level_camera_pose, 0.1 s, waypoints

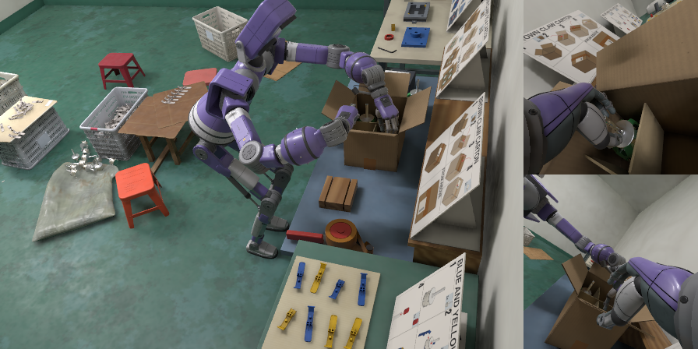R 162 1037 1348, 23 85 48, 37 -53 76, 62, tips 15 9 124, 24 85 125, 6 85 125, -10 41 66. L 319 1168 1443, 6 99 -12, -34 13 93, 40, tips 15 -19 124, 24 -74 125, 6 -74 125, -10 -41 64. Base. Camera 1326, -10 67 73, 99 14 0
R540759587523585548537447576062t500500500i500500500m500500500r500500500 L580792611506599488466513593040t500500500i500500500m500500500r500500500 B500500500

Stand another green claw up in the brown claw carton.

R540759587523585548538447576061r500500499 L580792611506599488466513593041r500501502
